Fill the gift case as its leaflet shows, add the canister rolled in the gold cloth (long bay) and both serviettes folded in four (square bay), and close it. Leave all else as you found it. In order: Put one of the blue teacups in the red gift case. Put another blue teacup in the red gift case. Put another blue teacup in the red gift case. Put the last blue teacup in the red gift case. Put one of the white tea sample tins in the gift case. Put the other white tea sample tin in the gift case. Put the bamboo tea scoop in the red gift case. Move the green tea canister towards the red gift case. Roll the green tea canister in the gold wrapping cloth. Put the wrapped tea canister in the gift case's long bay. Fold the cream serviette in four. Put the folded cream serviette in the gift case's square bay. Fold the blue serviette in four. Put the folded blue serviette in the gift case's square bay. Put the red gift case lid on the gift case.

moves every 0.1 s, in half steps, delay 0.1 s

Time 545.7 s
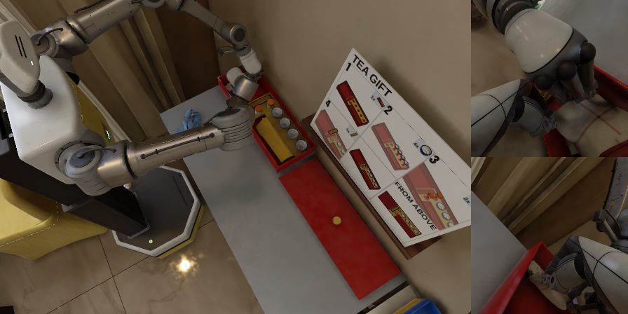C566 R484767452512595530447480583000t517542634i518558635m507548568r489546560e486674346 L504768463514595528448483584000t517457633i518441635m507451568r489454560e414666477

R499504493t501509498 L498502495502498501500t500494498
R501506489503500499500t501509498 L502504492t500494498e508518491
R503506490504500500500t501509497 L503504490502500501500t500494498e508520491
R501506489t501508497 L501506489503500502500t500494498e510518490
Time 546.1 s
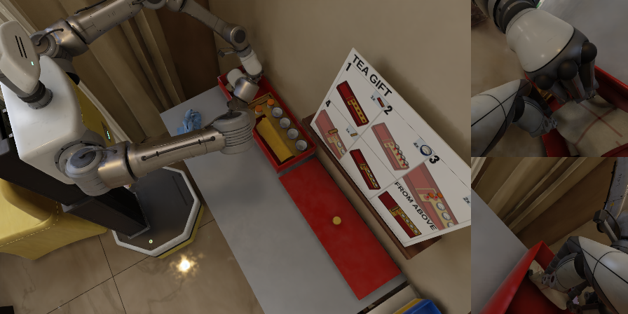C566 R485769451512594532447479582000t517543634i518558636m507548568r489546560e487676344 L504769462513595529447482583000t517457633i518441635m507451568r489454560e415667476

R500504491503498502500t501508497 L503504490t500494498
R501508489t501508497 L501506489502498501500t500494498
R501510489502500501500t501508497 L500508491502498501500t500494498
R503504490502500501500t501509497 L502504492503500502500t500494498
